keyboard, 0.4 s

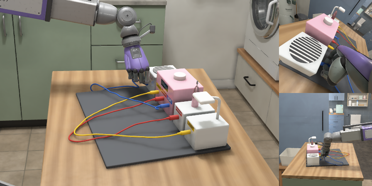R 39 632 1357, 12 98 17, 27 13 -95, 0, tips 17 38 104, 19 57 105, 7 33 70, -8 29 64, -17 31 56. Base. Camera 675, 2 44 90, 100 -4 0

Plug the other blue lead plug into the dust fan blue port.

> d1 w2 i15 j4 thumb -1 0 2 index 1 -2 -4
